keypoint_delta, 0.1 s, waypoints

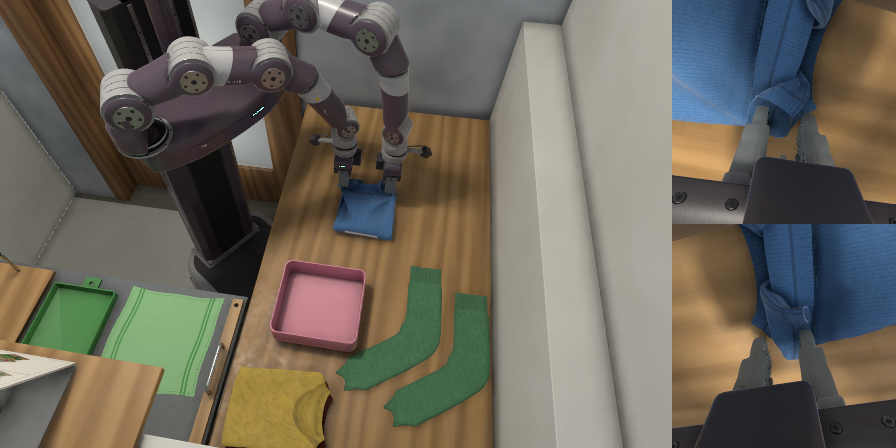R 17 1119 919, 1 100 0, -16 0 -99, 28. L 149 1121 895, 0 100 0, 12 0 99, 28. Base. Camera 1957, -1 83 56, 100 1 0

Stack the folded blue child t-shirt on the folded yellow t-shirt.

R503501521501499500501499500 L504501522497501499502500499 B500500500
